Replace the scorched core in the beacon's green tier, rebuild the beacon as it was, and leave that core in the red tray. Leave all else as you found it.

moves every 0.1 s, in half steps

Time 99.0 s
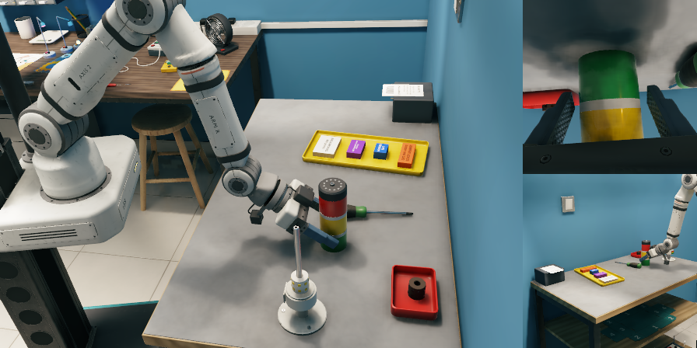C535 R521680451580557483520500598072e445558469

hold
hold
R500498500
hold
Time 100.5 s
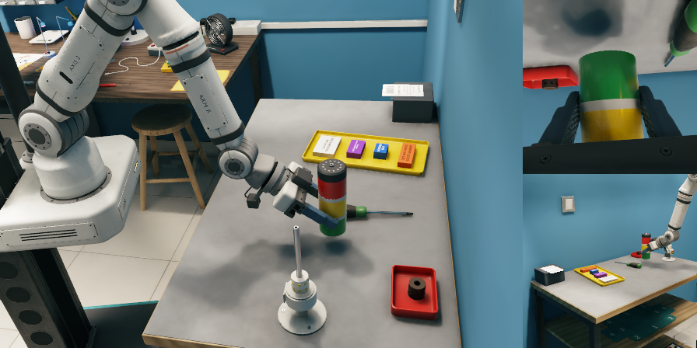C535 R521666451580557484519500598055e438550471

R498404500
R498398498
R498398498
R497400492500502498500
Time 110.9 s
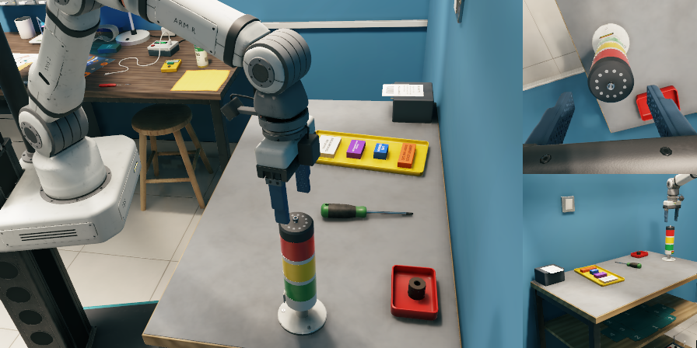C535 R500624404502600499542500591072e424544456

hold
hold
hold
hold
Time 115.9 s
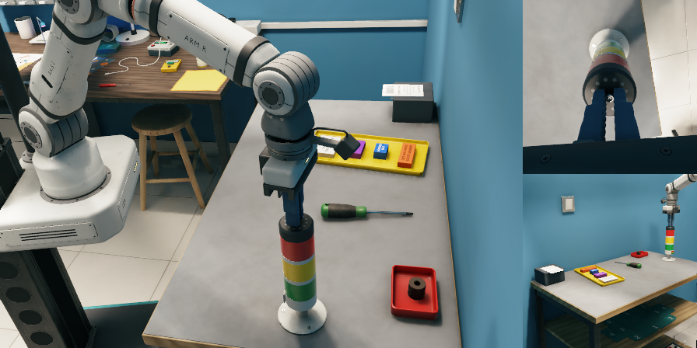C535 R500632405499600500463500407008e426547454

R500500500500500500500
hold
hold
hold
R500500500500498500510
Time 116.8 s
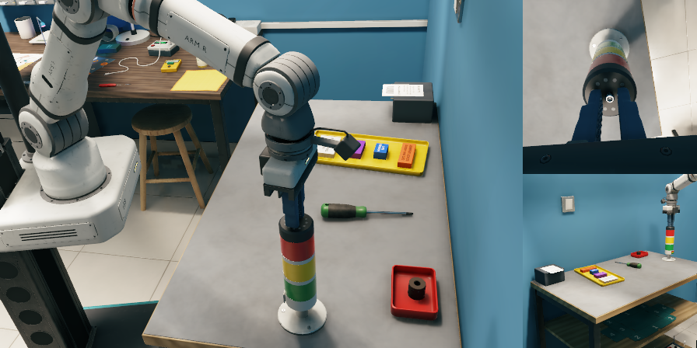C535 R500632405499600500464500407015e426547454

R502500498500438498500
R502498498500404500500
R502498500500390500500
R500500500500388500500
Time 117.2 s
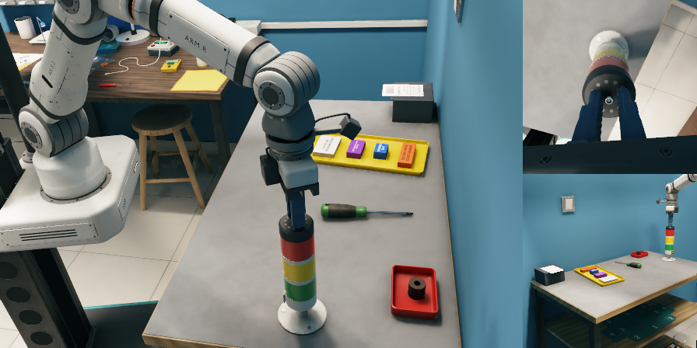C535 R501632405500600500533500405015e426547454

R498500500500386500500
R500498500500386500500
R500498500500388500500
R500500500498388500500
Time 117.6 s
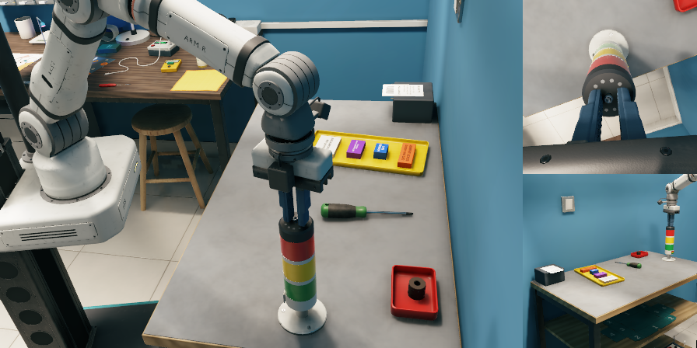C535 R501632404500600500592500461015e426547454

R500500500498388500500
R500500500500388502500
R500500500500388502500
R498500500500386500500
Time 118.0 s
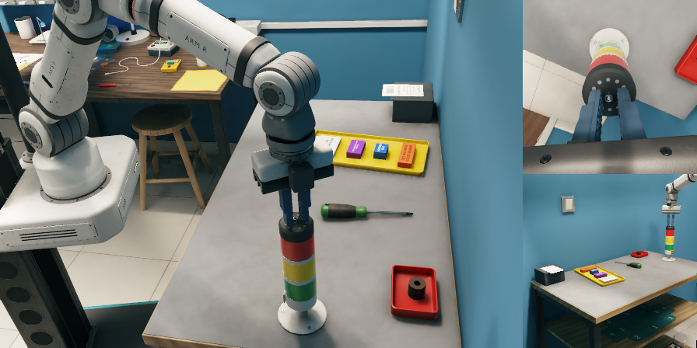C535 R501632404500600500591500542015e426547454

R498498500500386500500
R500498500500388500500
R500500500498388502500
R500500500498388502500
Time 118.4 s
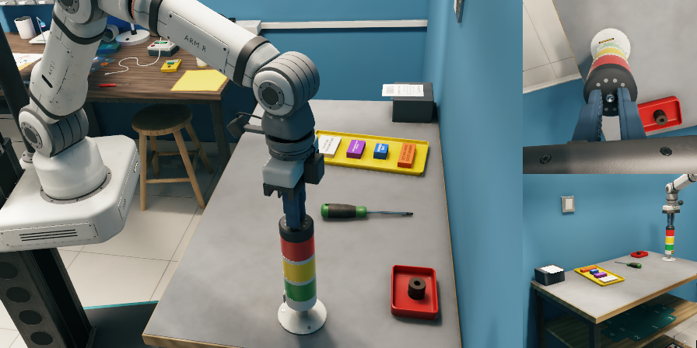C535 R501632405500600500530500595015e426547454

R500500500500388500500
R500500500500388500500
R498500500500386500500
R498498500500386500500
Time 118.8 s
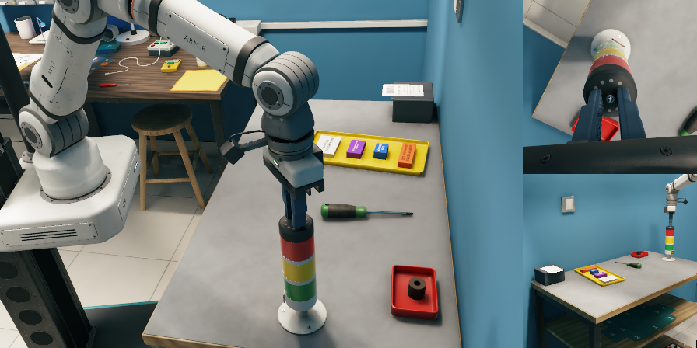C535 R501632405500600500449500586015e426547454

R500500500500388500500
R500500500498388500500
R500500500498388500500
R500498500500388502500
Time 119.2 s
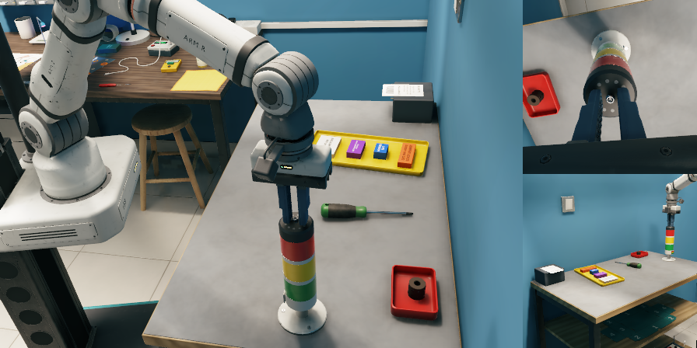C535 R501632405500600500402500520015e426547455

R500498500500388502500
R500500500500386500500
R498500500500386500500
R498500500500406500500
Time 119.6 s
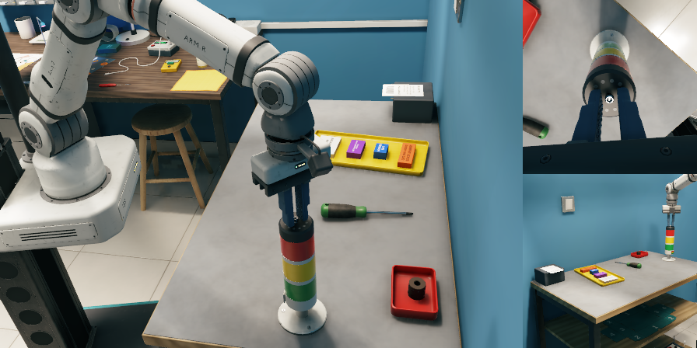C535 R500632405500600500419500442015e426547454

R500500500500448500500
hold
hold
R500500500500500500485
hold
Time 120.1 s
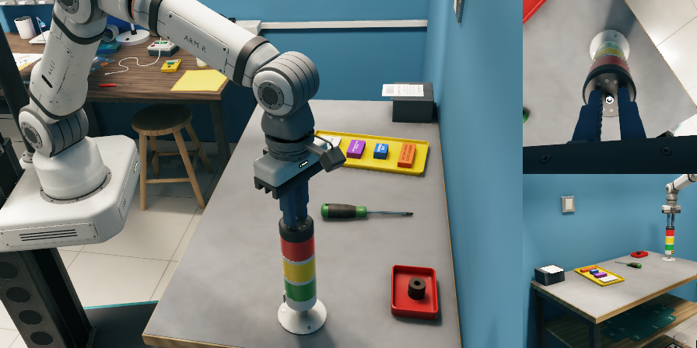C535 R501632405500600500428500431015e426547454

hold
hold
hold
hold
R500498500500504500500
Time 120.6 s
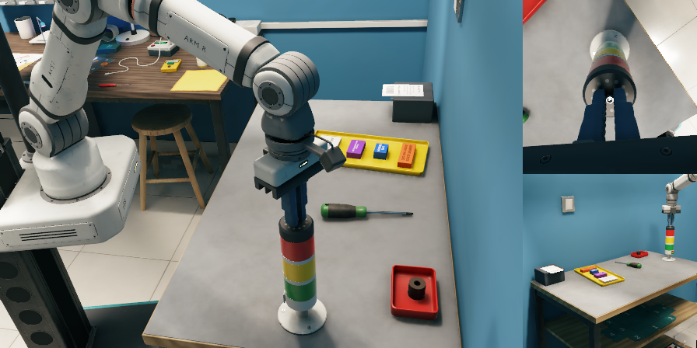C535 R501632405500600500428500431008e426547454

R500498500500538500500
R500500500500582500500
R500500500500606498500
R500500500500612498500
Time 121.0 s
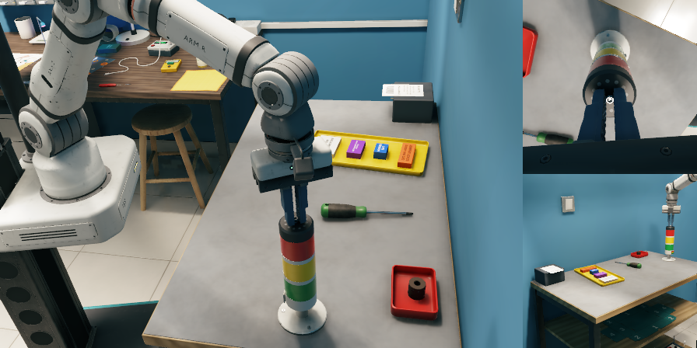C535 R501632405500600500401500484008e426547454

R500500500500612500500
R500500500500612500500
R500500500500612500500
R500500500500612500500
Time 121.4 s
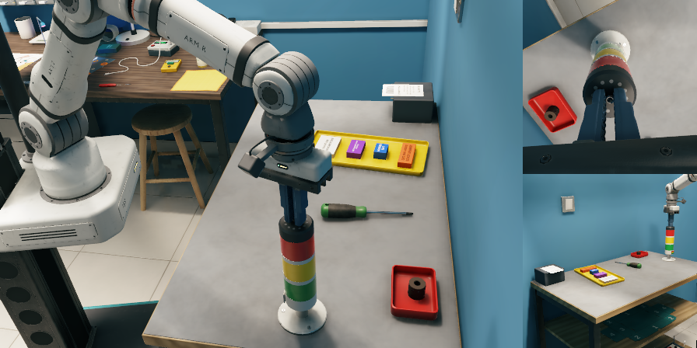C535 R501632405500600500422500562008e426547454

R500500500500614498500
R500500500500614498500
R500500500500612500500
R500500500502612500500
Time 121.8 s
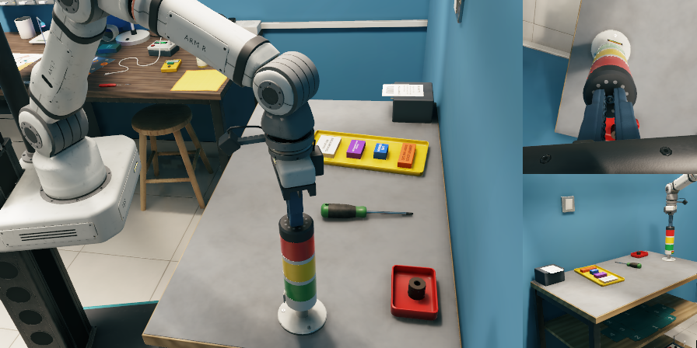C535 R500632405500600500494500600008e426547455

R500500500500612498500
R500500498500612498500
R500500498500612500500
R500500498500614500500
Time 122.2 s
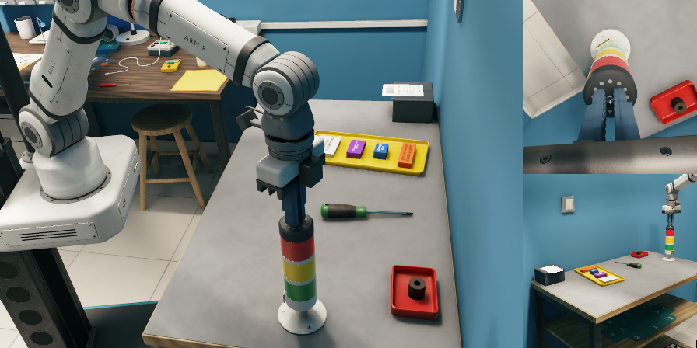C535 R501632405500600500570500572008e426547454

R500500498500614498500
R500500498500612498500
R500500498500612498500
R500500498500614498500
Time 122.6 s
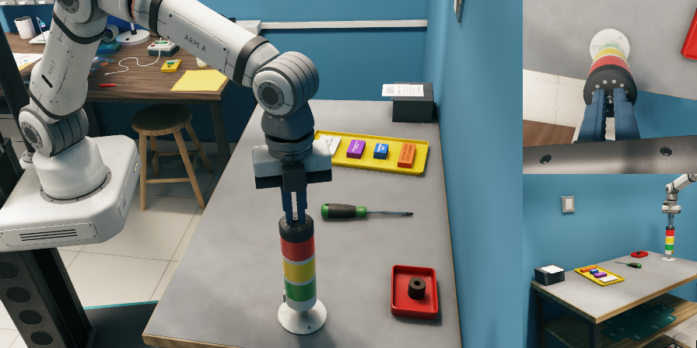C535 R501632405500600500600500496008e426547455

R500500498500614498500
R500500498500612500500
R500500498500612500500
R500500498500612498500
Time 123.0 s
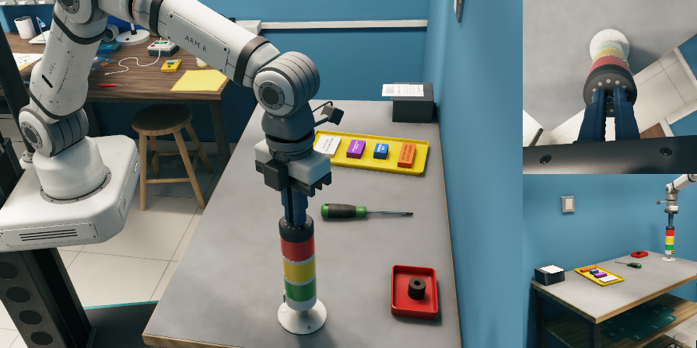C535 R501632405500600500564500423008e426547454

R500500498500612498500
R500500498500612498500
R500500498500614500500
R500500498500610500500
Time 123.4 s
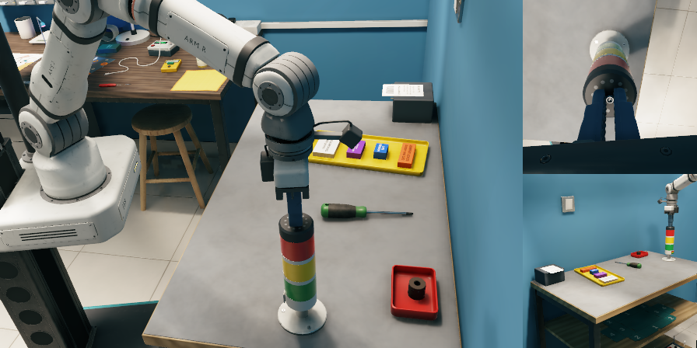C535 R501632405500600500486500401008e426547454

R500500498500576500500
hold
R500500500500506500500
hold
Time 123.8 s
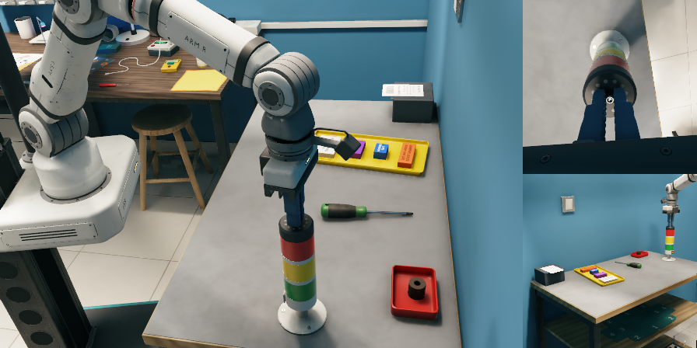C535 R501632405500600500463500407008e426547454

hold
R500500500500498500510
R500500500500500500507
hold
hold
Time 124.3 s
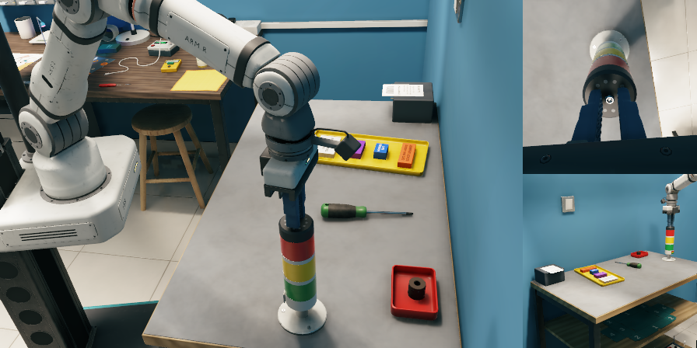C535 R501632405500600500463500407015e426547454

R500498500500496500500
R500498500500462500500
R500498500500418500500
R498500500500394500500
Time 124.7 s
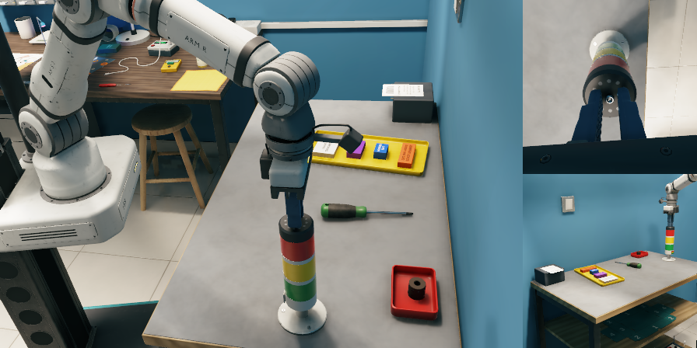C535 R501632405500600500492500400015e426547454

R498500500500388500500
R500500500500388500500
R500498500500388500500
R500500500500386500500
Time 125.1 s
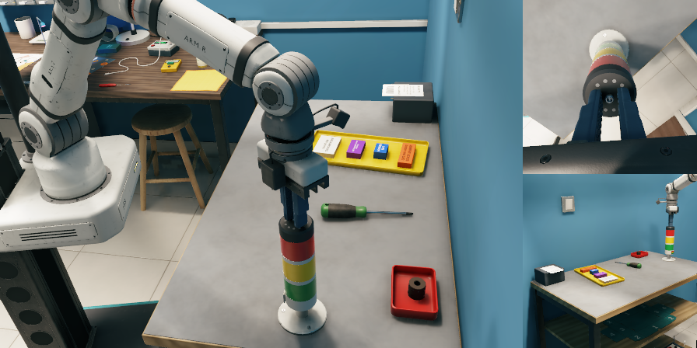C535 R501632405500600500568500427015e426547454

R500500500500386500500
R500500500500388500500
R500498500498388500500
R500498500498388500500
